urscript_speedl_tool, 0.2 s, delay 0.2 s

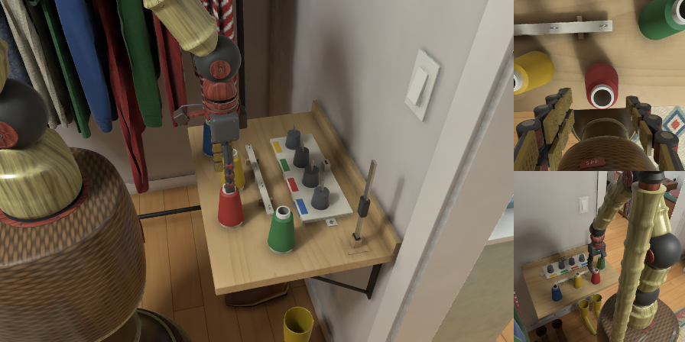R -68 637 699, 1 100 0, 22 0 -98, 62. Base. Camera 786, 0 67 74, 100 0 0

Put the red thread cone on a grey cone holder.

speedl(in_tool([0.003, 0.002, 0.003, 0.00, 0.00, 0.00]), a=5)
rq_move(136)
set_base([0.000, 0.000, 0.00])
